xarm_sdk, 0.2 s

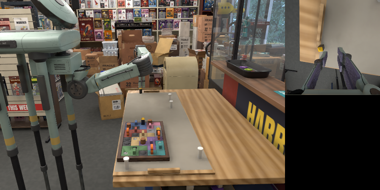R 559 365 92, -1 -1 -100, 20 -98 1, 30. Base. Camera 564 -1132 550, 0 94 -34, 100 -1 -2
arm.set_servo_cartesian([558.5, 365.0, 91.5, 179.7, 0.5, 11.5])
arm.set_gripper_position(213)
base.move(0.0, 0.0, 0.0)

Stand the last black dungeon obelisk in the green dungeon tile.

arm.set_servo_cartesian([555.2, 403.0, 85.6, 180.0, 0.0, 17.8])
base.move(-0.2, -0.3, 0.0)
